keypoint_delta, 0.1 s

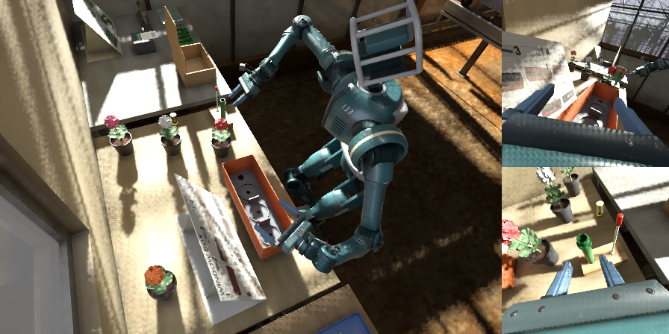R -35 890 1045, -70 67 -27, -34 2 94, 50. L 104 840 436, -72 7 69, 69 -2 73, 110. Base. Camera 1045, 4 80 60, 100 -5 0

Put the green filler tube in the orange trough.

R495501507500494493493492490 L500500500 B500500500
